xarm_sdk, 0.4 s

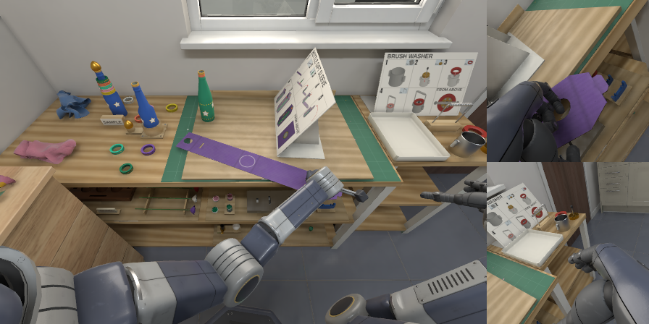R 432 -418 988, 72 26 -64, 35 -94 0, 96, tips 15 -12 123, 21 106 124, 4 106 125, -13 107 122, -28 104 102. L 549 -199 745, 0 0 -100, -96 27 0, 30, tips 16 -16 107, 16 -78 108, 6 -43 74, -10 -41 64, -22 -40 58. Base. Head 7 49. Camera 110 8 1393, 65 8 -76, 13 -99 0
right.set_servo_cartesian([431.5, -418.4, 988.3, 179.8, -50.0, 20.3])
right.set_gripper_position(850)
right.move_thumb(15.0, -12.1, 123.1)
right.move_index(21.1, 105.7, 124.2)
right.move_middle(4.0, 106.4, 125.3)
right.move_ring(-12.5, 106.7, 121.6)
right.move_little(-28.1, 104.4, 102.2)
left.set_servo_cartesian([549.3, -199.1, 744.7, -180.0, 0.1, -105.5])
left.set_gripper_position(262)
left.move_thumb(15.5, -15.9, 107.0)
left.move_index(16.0, -77.7, 107.8)
left.move_middle(6.1, -43.4, 73.8)
left.move_ring(-9.7, -40.8, 64.3)
left.move_little(-21.7, -39.7, 57.8)
base.move(0.0, 0.0, 0.0)
head.move(7.2, 49.0)

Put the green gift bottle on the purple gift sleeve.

right.set_servo_cartesian([431.7, -418.2, 988.3, 179.8, -50.0, 20.4])
right.move_thumb(14.9, -12.0, 123.1)
right.move_index(21.1, 105.6, 124.3)
right.move_ring(-12.6, 106.7, 121.6)
left.set_servo_cartesian([547.8, -190.1, 779.2, -179.3, 0.2, -105.0])
left.set_gripper_position(263)
left.move_thumb(15.0, -15.8, 107.3)
left.move_index(16.0, -77.8, 107.7)
left.move_middle(6.1, -43.4, 73.9)
left.move_ring(-9.7, -39.8, 65.6)
left.move_little(-20.9, -38.6, 59.9)
base.move(0.2, -0.2, 0.0)
